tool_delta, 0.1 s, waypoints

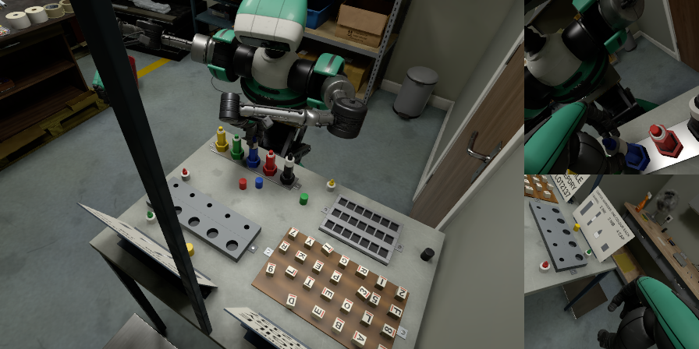R -409 576 787, 0 100 0, 0 0 -100, 17, tips 15 24 124, 15 69 125, 6 43 74, -10 40 66, -22 39 60. L -5 669 743, 3 100 1, -43 2 -90, 21, tips 16 -27 124, 23 -63 125, 6 -63 125, -10 -43 56, -22 -41 51. Base. Camera 1639, 2 75 67, 100 -3 0

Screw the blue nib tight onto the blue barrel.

R500500500500500501501t500500500i500500500m500500500r500500500l500500500 L501500501499502537486t500489497i499506498m501506498r500500500l500500501 B500501500
